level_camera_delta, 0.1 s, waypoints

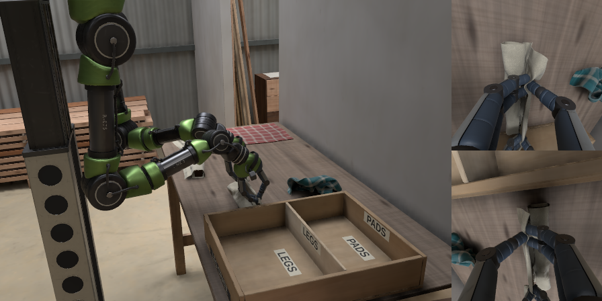R 72 605 1192, 23 97 6, -94 24 -24, 0, tips 0 -8 143, 12 6 145, -12 7 145. L 30 604 1343, 23 97 6, 94 -24 25, 0, tips 0 9 146, 12 -3 147, -12 -4 147. Base. Camera 685, -2 35 94, 100 4 0

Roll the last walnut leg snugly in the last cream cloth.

R491503498502500494500t500501500i500499500m500499500 L490503498501500495501t500491496i500508496m500507497 B500500500
